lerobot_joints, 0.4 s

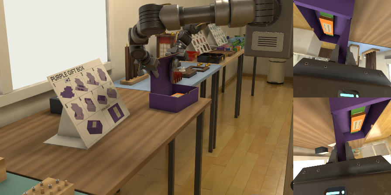R joints 86 32 -109 84 -30 23 62, 591 -94 166, 2 71 -71, -100 3 1, 20. L joints 86 28 -109 80 -31 27 60, 596 75 167, -3 -71 -71, 100 -3 0, 20. Torso joints 769. Base. Camera -255 1600 546, 49 -83 -27, -86 -51 0
{"right_j1.pos": 85.6, "right_j2.pos": 32.0, "right_j3.pos": -108.5, "right_j4.pos": 84.3, "right_j5.pos": -30.4, "right_j6.pos": 23.2, "right_j7.pos": 62.1, "right_grip.pos": 18, "left_j1.pos": 85.9, "left_j2.pos": 28.0, "left_j3.pos": -108.8, "left_j4.pos": 79.9, "left_j5.pos": -31.2, "left_j6.pos": 26.7, "left_j7.pos": 60.0, "left_grip.pos": 18, "t1.pos": 768.8, "forward.pos": 0.0, "left.pos": 0.0, "turn_left.pos": 0.0}

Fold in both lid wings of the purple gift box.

{"right_j1.pos": 85.6, "right_j2.pos": 31.3, "right_j3.pos": -108.5, "right_j4.pos": 83.3, "right_j5.pos": -30.5, "right_j6.pos": 23.6, "right_j7.pos": 62.1, "right_grip.pos": 17, "left_j1.pos": 85.9, "left_j2.pos": 27.4, "left_j3.pos": -108.9, "left_j4.pos": 79.1, "left_j5.pos": -31.3, "left_j6.pos": 26.7, "left_j7.pos": 59.8, "left_grip.pos": 15, "t1.pos": 768.8, "forward.pos": 0.0, "left.pos": 0.0, "turn_left.pos": 0.0}
